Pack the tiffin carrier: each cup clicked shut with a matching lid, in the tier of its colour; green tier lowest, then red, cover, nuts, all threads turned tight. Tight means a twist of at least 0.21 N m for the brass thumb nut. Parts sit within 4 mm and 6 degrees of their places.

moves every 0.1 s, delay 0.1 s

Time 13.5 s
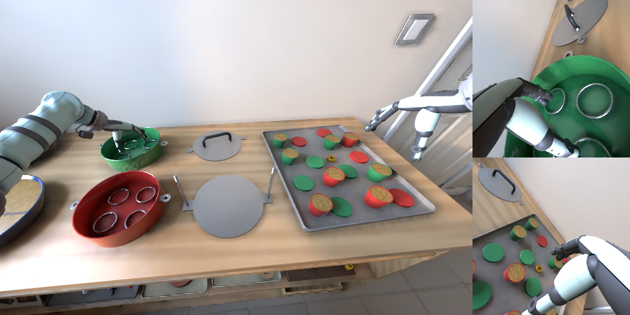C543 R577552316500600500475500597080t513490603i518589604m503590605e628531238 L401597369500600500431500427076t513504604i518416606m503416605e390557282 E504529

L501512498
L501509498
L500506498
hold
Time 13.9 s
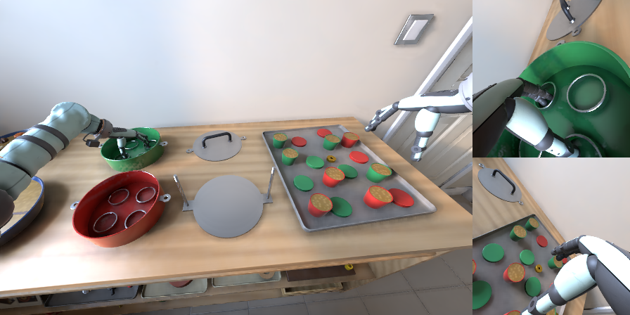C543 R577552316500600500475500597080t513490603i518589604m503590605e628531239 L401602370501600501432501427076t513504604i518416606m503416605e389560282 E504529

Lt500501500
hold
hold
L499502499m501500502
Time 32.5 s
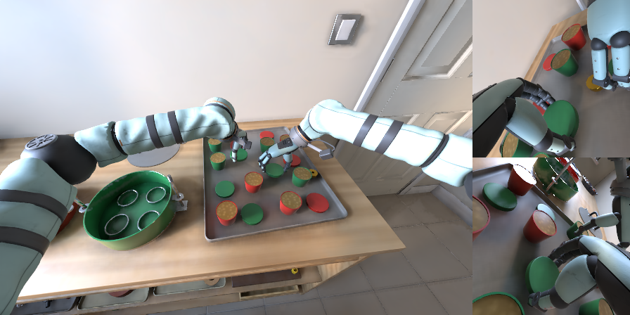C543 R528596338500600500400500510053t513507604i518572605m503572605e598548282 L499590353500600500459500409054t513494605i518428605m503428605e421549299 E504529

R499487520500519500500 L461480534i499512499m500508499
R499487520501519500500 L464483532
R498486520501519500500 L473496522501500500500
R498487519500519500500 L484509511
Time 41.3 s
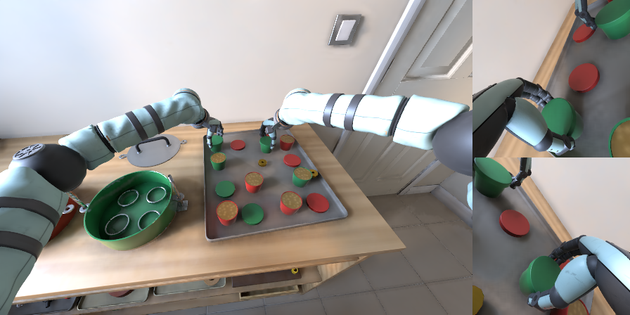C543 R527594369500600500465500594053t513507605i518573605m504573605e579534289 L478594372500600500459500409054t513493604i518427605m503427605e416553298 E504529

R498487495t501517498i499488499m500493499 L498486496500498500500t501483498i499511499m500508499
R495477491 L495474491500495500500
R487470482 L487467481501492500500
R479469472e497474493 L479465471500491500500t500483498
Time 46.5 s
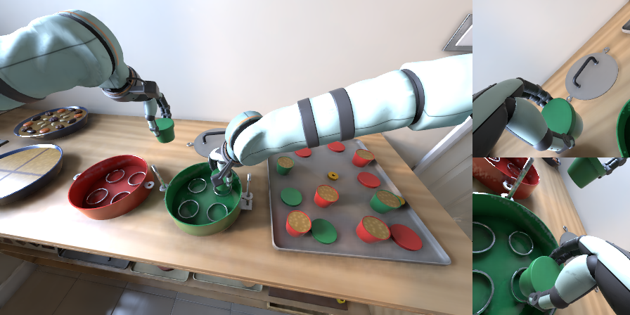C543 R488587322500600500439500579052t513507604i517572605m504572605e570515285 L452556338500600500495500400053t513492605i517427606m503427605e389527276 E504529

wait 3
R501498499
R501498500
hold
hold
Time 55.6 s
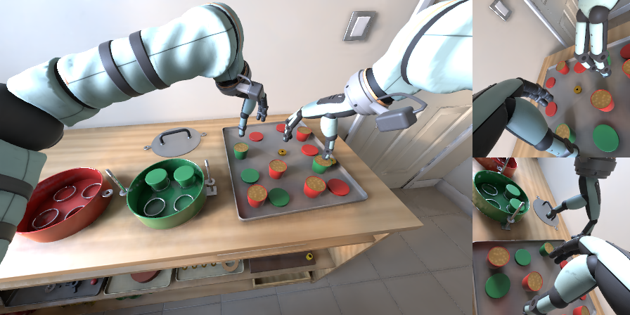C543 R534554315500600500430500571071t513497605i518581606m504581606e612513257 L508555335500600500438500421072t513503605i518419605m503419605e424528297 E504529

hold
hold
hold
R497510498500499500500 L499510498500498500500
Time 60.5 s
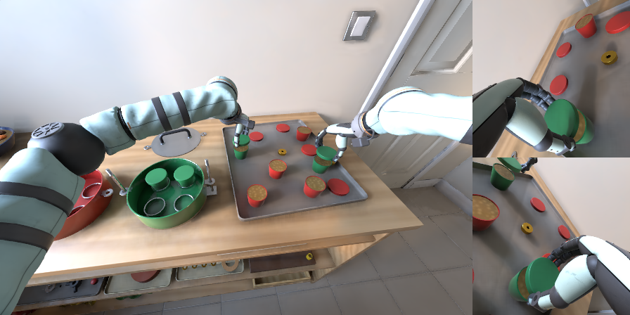C543 R567584342500600500463500593053t513506605i518571605m504572605e616526260 L502584360500600500460500409053t513495605i518429605m504430605e428544301 E504529

R498512499 L499512499
R499512499 L499512499
R499510499 L499510499
R499509499 L499509499
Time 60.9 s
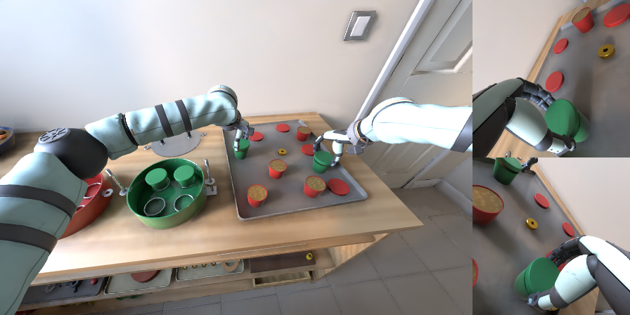C544 R567590342500600500463500593053t513506605i518571605m504572605e616528261 L502589361500600500460500409053t513495605i518429605m504430605e428547301 E504529

R499506499 L499506498
hold
L499500499
R499499499
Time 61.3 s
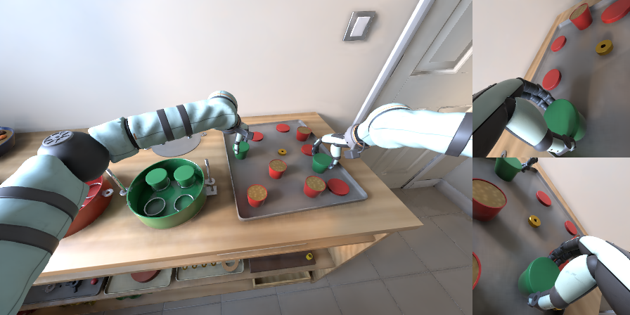C543 R566592343500600500463500593052t513506604i518571605m504572605e616529262 L502592361500600500460500409053t513495605i518429605m504430605e428549301 E504529

hold
Rt500509500i500495500m500497500 Lt501491500i499506500m500503500
Rt500499500i500500501m500499500 Lt500501500i500500501m500500501
Ri500501500m500501500 Li500499500m500499500
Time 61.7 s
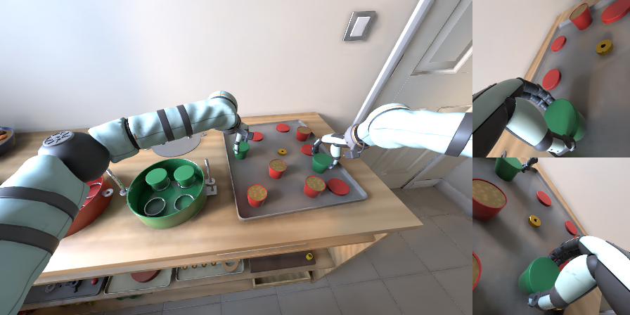C543 R566592343500600500463500593053t513506605i518572605m503572605e616529262 L502592361500600501460500409054t513495605i518429605m503430606e428549301 E504529

Rt500499500i500501500m500502500 Lt500501500i500499500m500498500
Rt500499500i500502500m500502500 Lt500502500i500498499m500498499
Rt500498500i500503500m500503500 Lt500502500i500497500m500497500
Rt500494500i500506500m500506500 Lt500505500i500493500m500493500
Rt500495500m500505500 Lt500503500
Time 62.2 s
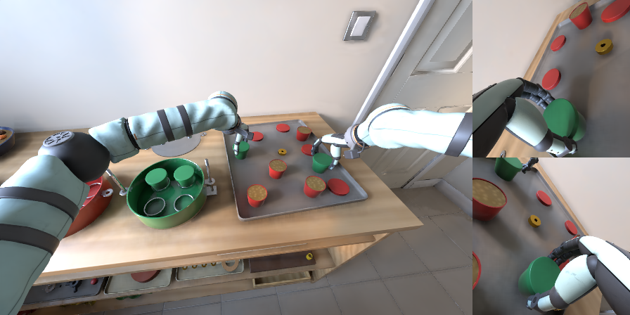C544 R566592342500600500463500593058t513504604i518574605m503575605e616529262 L502592361500600500460500409059t513498605i518426605m503427605e428549301 E504529

Rt500497500
hold
L499497499
R499497499
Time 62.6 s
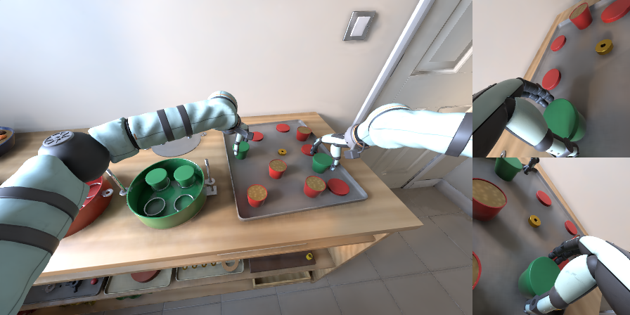C543 R566592343500600500463500593068t513499604i518579605m503580605e616529262 L502592361500600500460500409068t513501604i518420605m503421606e428549301 E504529

R499493499 L500494498
R499488498 L500489497
R501486495 L498487494499500500500
R502490491498501500500 L496490489498500500500
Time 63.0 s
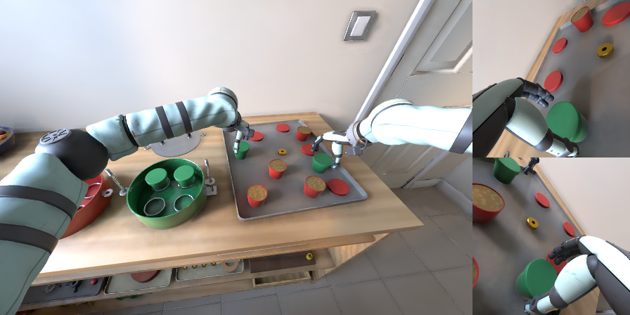C544 R567589342500600500463500593068t513499604i518579605m503580605e616529261 L502589360500600500460500409068t513501604i518420605m503421606e428548301 E504529

R504494484497500499500 L493493484497500501500
R506496478496500498500 L490496479496500502500
R506498479496500498500 L491499480496500502500
R503502487497500499500 L495503487
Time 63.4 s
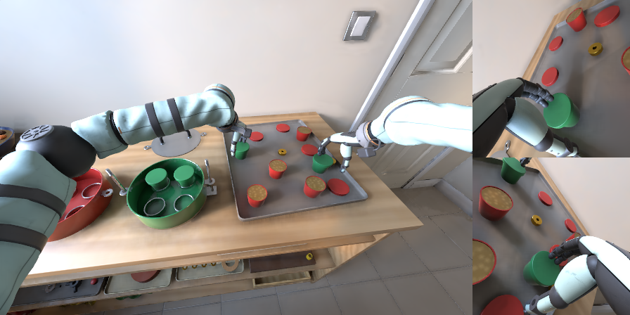C543 R569587335502600496464505593068t513499604i518579605m503580605e619527257 L499587353498600496460495409068t513501604i518420605m503421606e424545300 E504529

R501507495 L498506495
R500510499 L499509499
R499510499 L499510499m500499500
R499512499 L499512499
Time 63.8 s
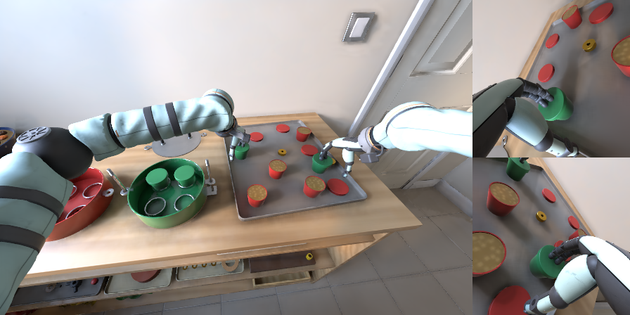C543 R570589334502600495464505593068t513499604i518579605m503580604e620528256 L499589352498600496460495409069t513501604i518420605m503421605e423546300 E504529

R500513500 L499513500i499501500
R500512501 L499512501497500501500
R500508501m501499502 L500508502i500503501
R500500501e496496504 L500500502m501502502
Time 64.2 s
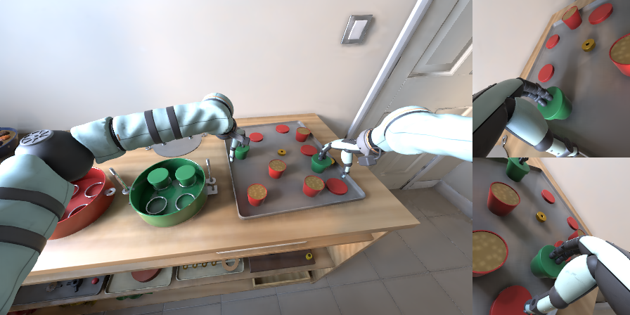C543 R570590335501600497464503593069t513499604i517580605m503580604e620529258 L499590353498600497460497409070t513501604i518418605m503419604e423548302 E504529

R500494502 L500494502
R499491502m501500502 L500492502i499502500m501501502
R496491506500500500500 L502491506500500500500
R492494514503500501500m500500499 L506493514503500499500i500499499
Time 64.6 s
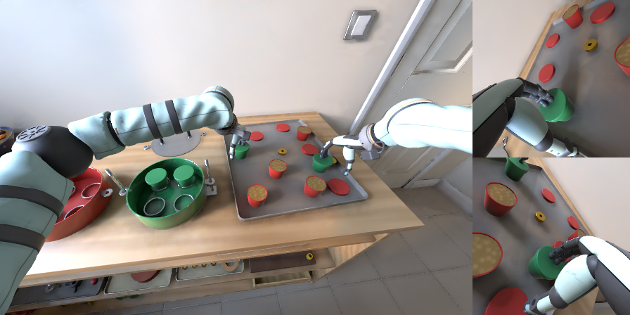C544 R570588334502600494464506593068t513499604i518580605m504579606e619526255 L499588352497600494460494409067t513501604i517422606m504421606e423545299 E504529

R491498518504500501500 L508498517504500498500m499499499
R493502516504500501500 L506503516504500498500
R495508511 L503508510503500499500
R497514504 L501514504
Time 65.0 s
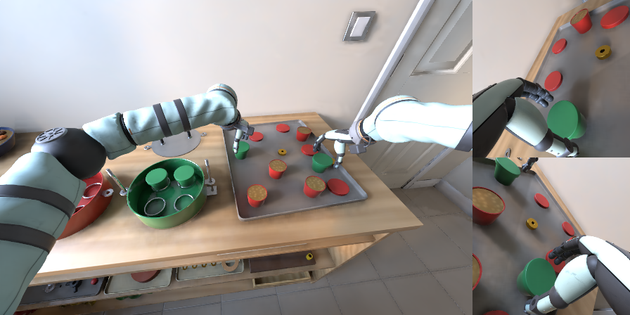C543 R567588342500600499464501593068t513499604i518580605m504579605e617528260 L502588360500600499460499409068t513501604i518421605m503420605e428547301 E504529

R499513499501500500500 L500513499
L499506498
hold
R499499499
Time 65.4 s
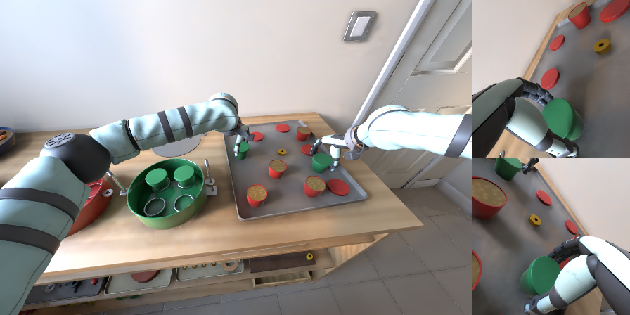C543 R567593342500600500464500593068t513499604i518580605m504579605e616530262 L502593360500600500460500409069t513501604i518420605m503420605e428550301 E504529

hold
hold
Rt500503500i500497500m500497500 Lt500497500i500505501m500503500
R499498500t500505500i500495500m500495500 L499499499t500495500i500507501m500505500
Rt500505500i500495500m500495500 Lt500495500i500506500m500505500
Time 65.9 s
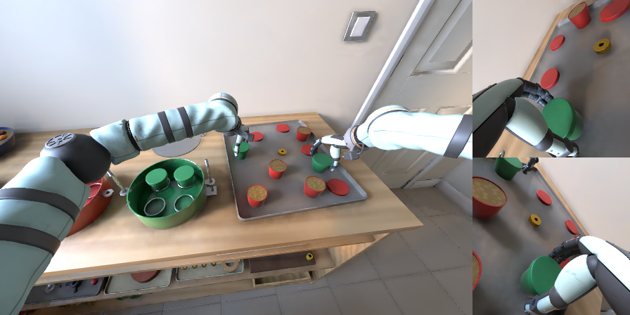C543 R566593343500600500464500593066t513499605i518579605m504579605e616530262 L502593360500600500460500409067t513501605i518422605m503421605e428550301 E504529

Rt500505500i500495500m500495500 Lt500495500i500504500m500505500
Rt500505500i500495500m500495500 Lt500495500i500504500m500505500
Rt500505500i500495500m500495500 Lt499500500i500501500m500505500
Rt500501500i500499500m499500500 Lt500501500m500505500
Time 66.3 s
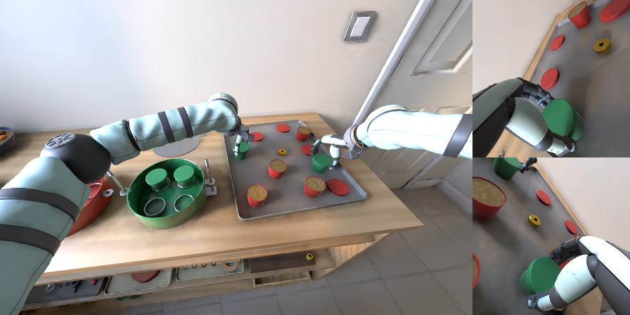C543 R566593343500600500464500593055t513505604i518573605m504573605e616530262 L502593360500600500460500409056t513496604i518427605m503427605e428550301 E504529

Rt500507500i500496500m500499500 Lt500495500i500502500m500501500
Rt500514500i499492500m500496500 Lt501487500i500506500m500501500
R499497499t501518498i499490499m500494499 L499497498t501481499i500510499m500503499
R499485499500499500500 L495487497500498500500t501482499i500511499m500505499
R496471498t501517498i500489499m500493499 L489476494500496500500i500512499m501507499e492484498
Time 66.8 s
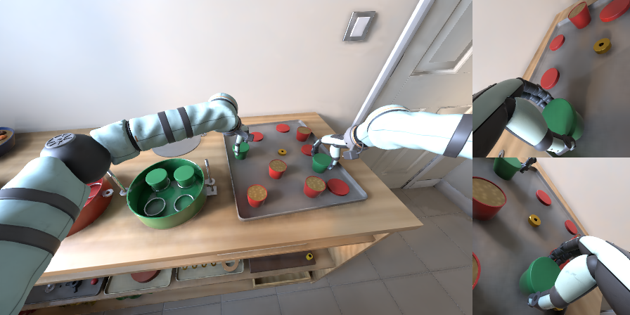C543 R566593343500600500464500593052t513507605i518571605m503572605e616530262 L502593360500600500460500409053t513494605i518428605m503428605e428550301 E504529

R484462494500498500500 L477472486500494500500t501483498
R471460490500497500500e489482505 L465473478500493500500i499512499
R459467487500497500500t500517499 L459474476500493499500m500506499
R453476486500497500500 L457476476500493500500
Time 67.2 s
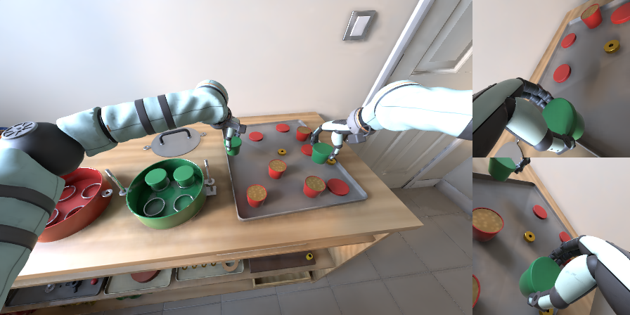C543 R560579341500600500461500592052t513507604i518571605m503572605e614524261 L493583355500600500467500405053t513494604i518429605m504429605e418542298 E504529

R451481485500497500500 L458477477499493500500
R451482485500497500500 L459476477499493500500
R451482485500497500500 L458475476499493501500
R450481484 L458475475499492501500
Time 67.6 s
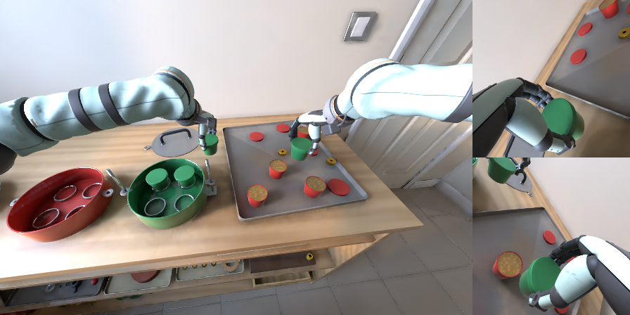C543 R540570335500600500457500590052t513507605i518571605m503572605e607518266 L475573345501600501477501403053t513494604i518429605m503429605e402535289 E504529

R450481484500498500500e469482514 L458476475500492500500
R451482485500497500500e468483513 L458476476500493500500
R451482485500497500500e467485512 L459476476499493501500
R452481485500497501500e465486511 L461476477499493501500
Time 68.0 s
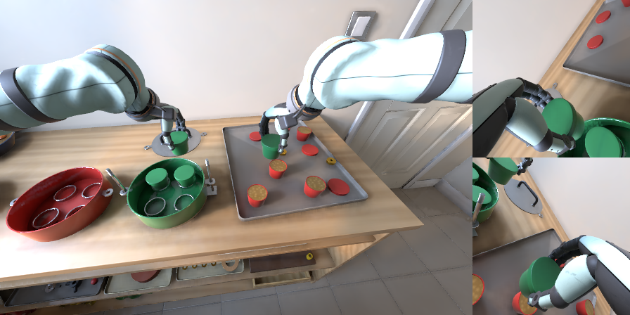C543 R518562329501600500454500589052t513507605i518571605m503572605e594510272 L457563335500600501489501401053t513494604i518429605m503429605e388528276 E504529

R452482484500497501500e463487509 L468481481499494500500
R452482484500497501500 L478485486500496500500
R453482485 L488491493
R455482486500498500500
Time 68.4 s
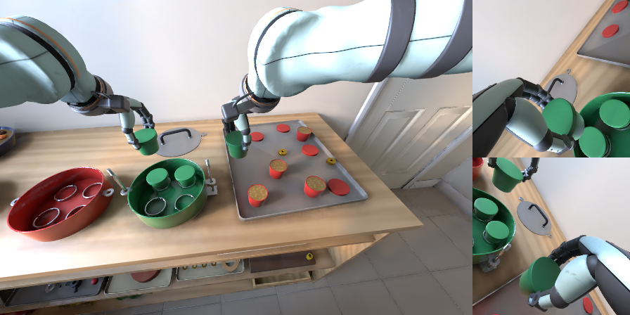C543 R496555322500600500450501587052t513507605i518571605m503572605e578503276 L443556327500600501497501400053t513494604i518429605m503429605e380525263 E504529

R463486488501497500500 L501498499
R474489491501498501500
R487493494
hold
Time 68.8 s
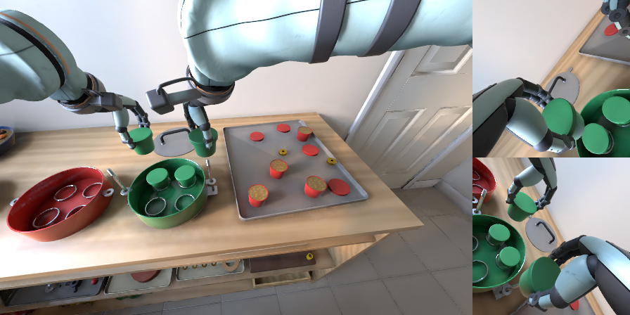C543 R480550318501600500447501585052t513507605i518571605m503572605e564499276 L443555327500600500497500400053t513494604i518429605m503429605e380525262 E504529

hold
hold
hold
hold
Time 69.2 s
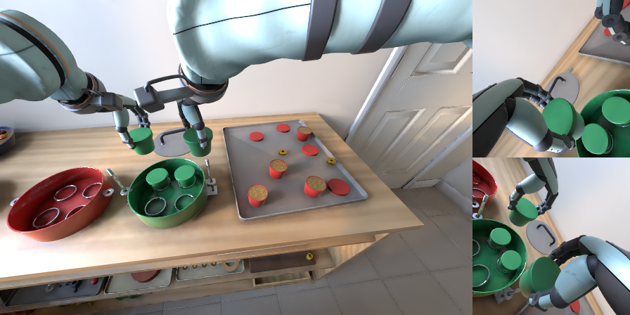C543 R479549317500600500447500585052t513507605i518571605m503572605e563499276 L442555327500600500497500400053t513494604i518429605m503429605e380525263 E504529

hold
R502498498 L502497498
hold
R502498499
hold
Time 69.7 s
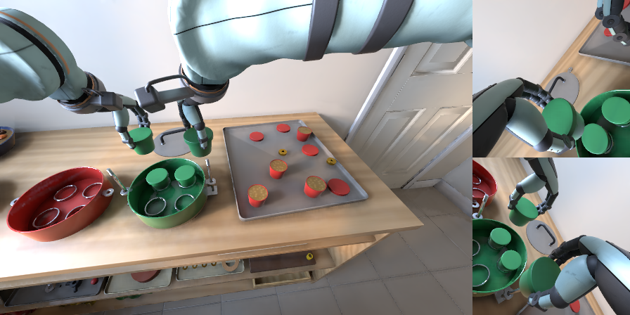C543 R479549317500600500447500585052t513507605i518571605m503572605e563499276 L443555326500600500497500400053t513494604i518429605m503429605e380525263 E504529

hold
B500500501
L501498499 B498506510
R501498498 B495516527
B491526542
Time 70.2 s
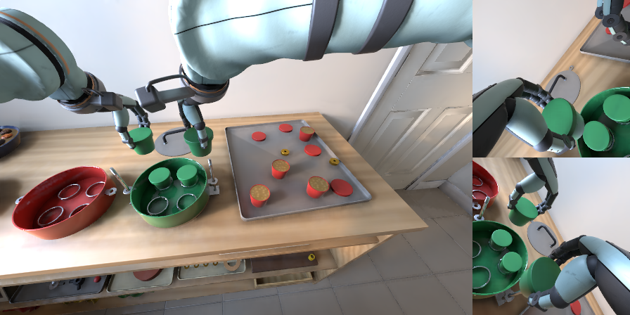C544 R479549317499600500447500585052t512507605i518571605m503572605e563499275 L442555326499600500497500400053t513494604i518429605m503429605e380524263 E504529

B489530550
B490529547
B493521535
B497509516
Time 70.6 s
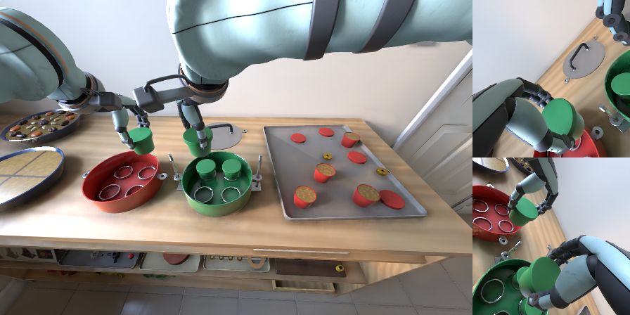C543 R479549317501600500447500585052t512507605i518571605m503572605e568499276 L443555326501600501497501400053t513494604i518429605m503429605e385525264 E504529

hold
hold
hold
hold
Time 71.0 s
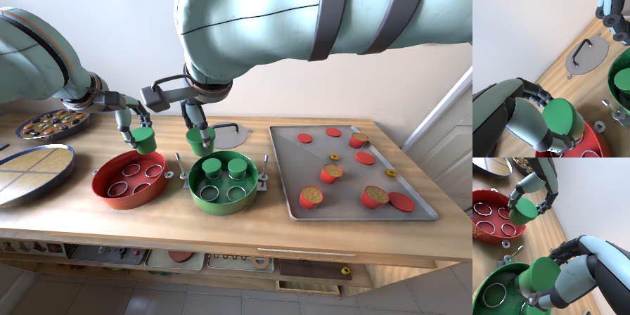C544 R479549317499600500447500585052t512507605i518571605m503572605e563499276 L443555327499600500497500400053t513494604i518429605m503429605e379524263 E504529

hold
hold
hold
hold
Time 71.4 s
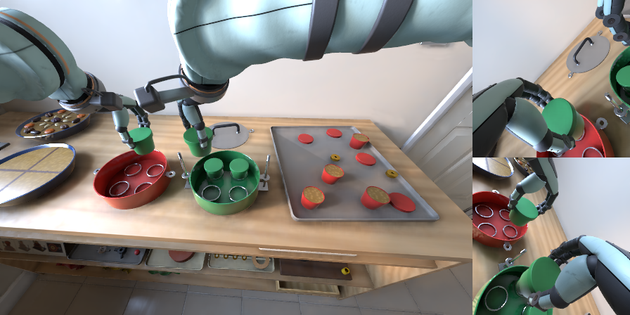C543 R479549317500600500447500585052t512507605i518571605m503572605e564499276 L443555327500600501497501400053t513494604i518429605m503429605e381525263 E504529

R502498499i498489499m502493499
hold
L499498498
hold
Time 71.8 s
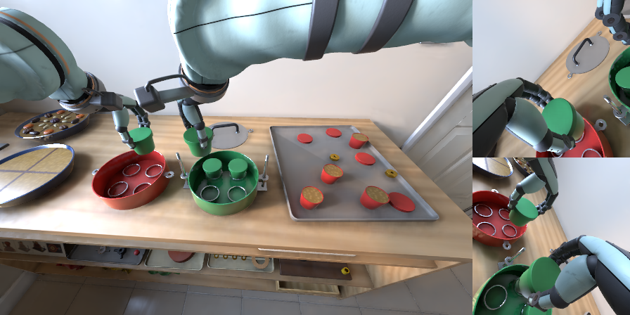C543 R479549317500600500447500585052t512507605i517571605m504572605e563499276 L443555327500600500497500400053t513494604i518429605m503429605e380525263 E504529

hold
hold
hold
R501512498500498500500
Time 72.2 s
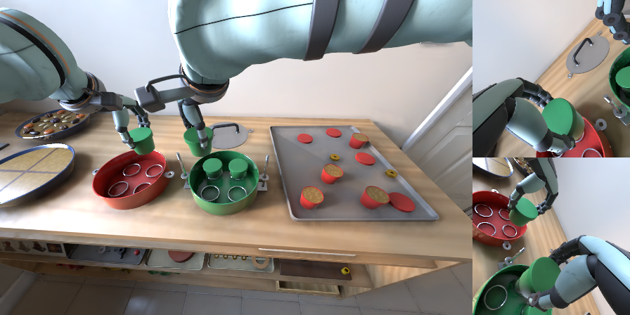C543 R479549317500600500447500585052t512507605i517571605m504572605e563499276 L443555327500600500497500400053t513494604i518429605m503429605e380525263 E504529

R501528498500496500500
R502541499500494500500
R503549500500493500500
R503552499500492501500
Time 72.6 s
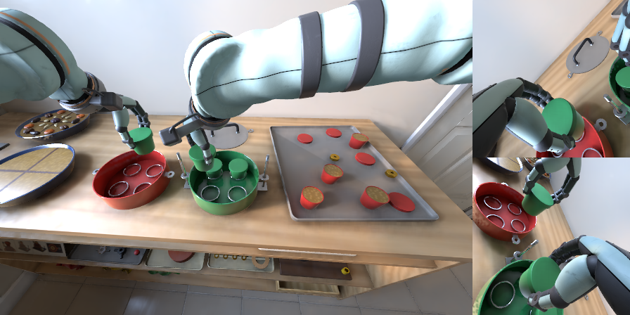C543 R479563317500600500442500581052t512507605i517571605m504572605e564504280 L443555327500600500497500400053t513494604i518429605m503429605e380525263 E504529

R502550498500492501500
R501541498500494500500
R501529499500496500500
R501515498
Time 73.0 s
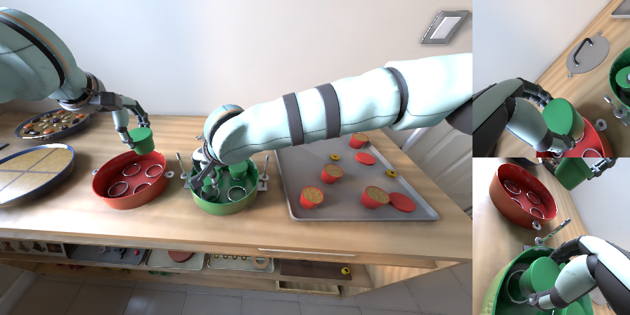C543 R479584317500600500434500575052t512507605i517571605m504572605e565517287 L443555326500600500497500400053t513494604i518429605m503429605e380525262 E504529

R501503498500499500500
hold
hold
R501498499
R501500499
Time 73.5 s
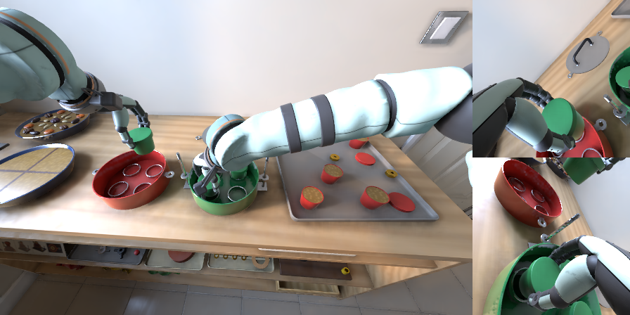C543 R479586317500600500432500574052t512507605i517571605m504572605e566519288 L443555326500600501497501400053t513494604i518429605m503429605e380525263 E504529

R499503498
R499506498
R500507499
R501507499t501517498i500489499m499493499e498505502
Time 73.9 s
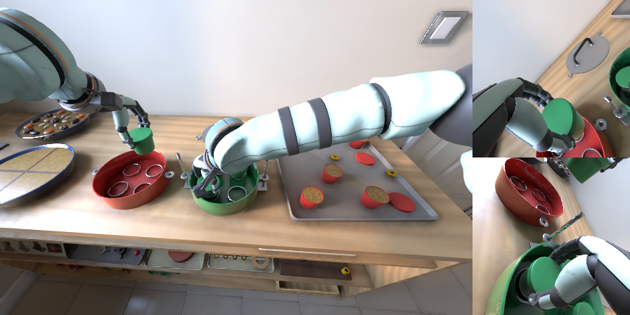C543 R479588317500600500432500574052t512507605i517571605m504572605e565521289 L443555327500600500497500400053t513494604i518429605m503429605e380525263 E504529

R501506499e498502501
R501503499e497502501
Re501503501
R501499498
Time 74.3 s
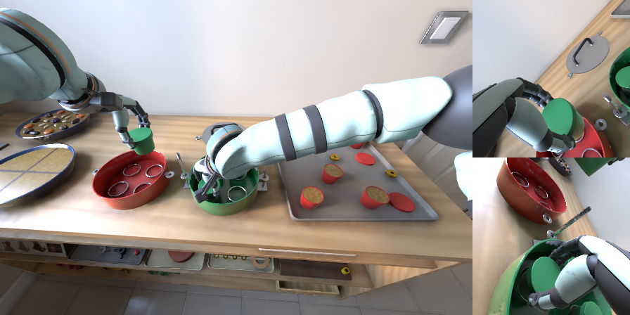C543 R479591317500600500432500574052t513507604i517571605m503572605e564521289 L443555327500600500497500400053t513494604i518429605m503429605e380525263 E504529

hold
R501499499
Rt501513499i500492500m500495499
Rt500504500i500497500m500498500
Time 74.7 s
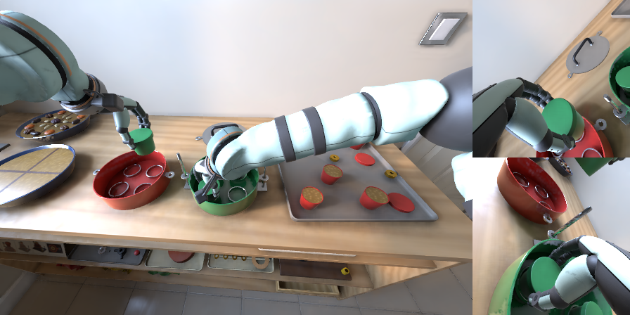C543 R479592317500600500433500574052t513506604i518571605m503572605e564522289 L443555327500600500497500400053t513494604i518429605m503429605e380525263 E504529

Rt500499500i500501500m500501500
Ri500501500m500502500
Rt500499500i500502500m500502500 Lt500483498
Rt500498500i500502500m500503500
Rt500495500i500506500m500505500
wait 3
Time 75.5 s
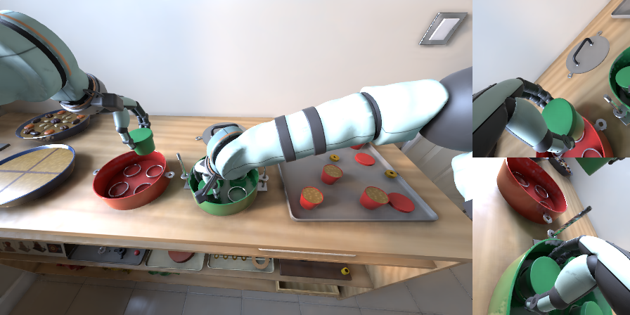C543 R479592317500600500433500574065t513500604i518578605m503578605e564522289 L443555327500600500497500400053t513494604i518429605m503429605e380525263 E504529

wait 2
R501496499 L503498498
R504486501 L514499496500504500500
R508475503 L527500494500508500500
R518469510 L540501492500511500500
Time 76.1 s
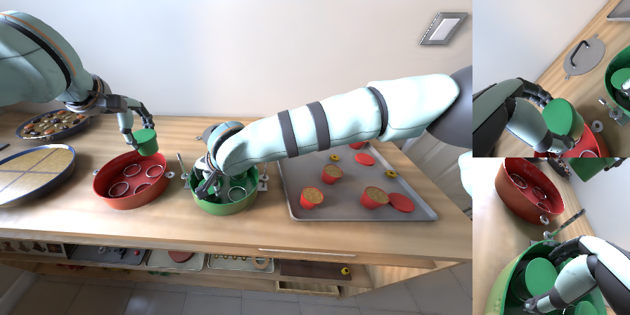C543 R480588318500600500433500574066t513500604i518579605m503578605e565521289 L447556326500600500493500400053t513494604i518429605m503429605e381525264 E504529

R528467517500501500500 L549502491500513500500
R532467521 L553502491500514500500
R533467521 L553502490500514500500
R533468521500501500500 L551503490500514500500
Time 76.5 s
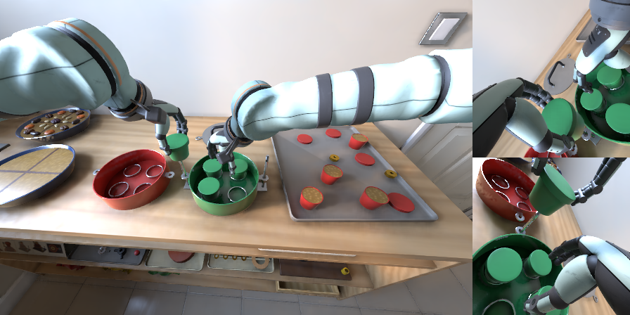C543 R491574326500600500433500574066t513500604i518579605m503578605e574516285 L467557323500600500474500403053t513494604i518429605m503429605e389524275 E504529

R533468521 L550503490500514500500
R533468521 L551504490500515499500
R531469520 L549508490500516499500
R525475516 L540520492500516500500
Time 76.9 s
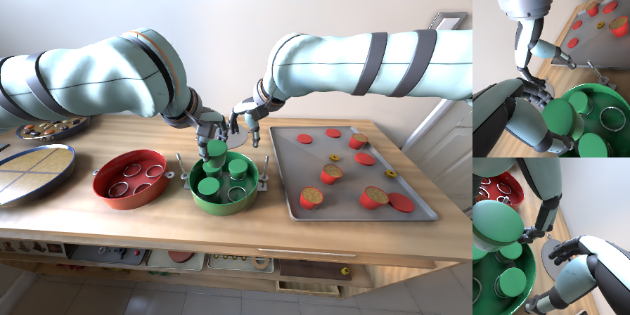C543 R505561336499600499434500575066t513500604i518579605m503578605e584515281 L489560319500600500453500412053t513494604i518429605m503429605e403525287 E504529

R518482511 L528533494500517500500
R509489505501501500500 L513543497500516499500
L502547498500514499500
L498540498500511499500
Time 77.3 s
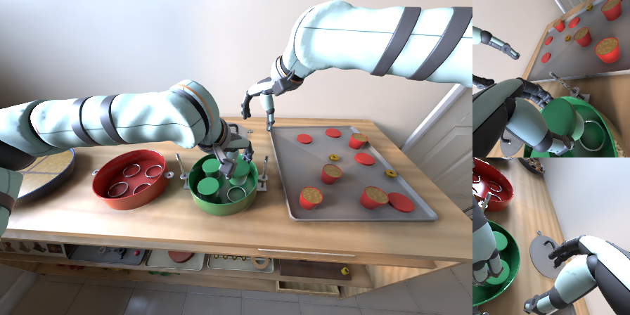C543 R512555340499600500434499575066t513500604i518579605m503578605e587515279 L499576317499600500434499425053t513494604i518429605m503429605e410536294 E504529

R499499499 L499528499500508499500
L500514499500505500500t502483499
hold
hold
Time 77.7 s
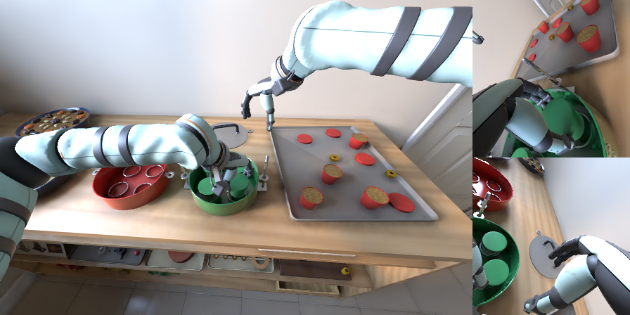C543 R512555340499600500434500575066t513500604i518579605m503578605e587515279 L499587317500600500426500433053t513494604i518429605m503429605e408546294 E504529

hold
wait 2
R499498498
R498498498 L499498499
R499499499
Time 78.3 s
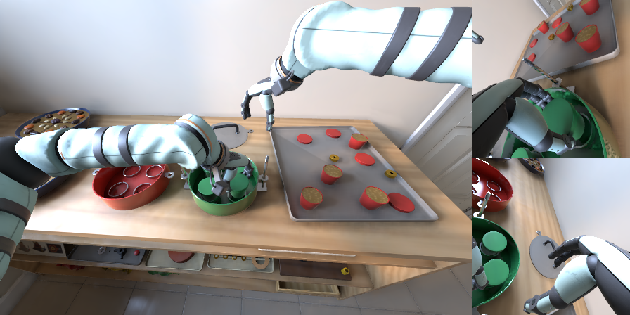C543 R512555340499600500434500575066t513500604i518579605m503578605e587515279 L499587317500600500426499433053t514494604i518429605m503429605e408546294 E504529

R500499499
L500499499
hold
L500500499
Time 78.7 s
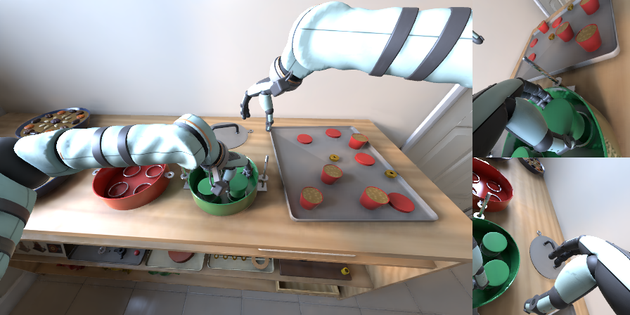C543 R511555340499600500434500575066t513500604i518579605m503578605e587515279 L499587317500600500426500433053t514494604i518429605m503429605e408547294 E504529

L499503498
L498507497
L499508498
L500507499
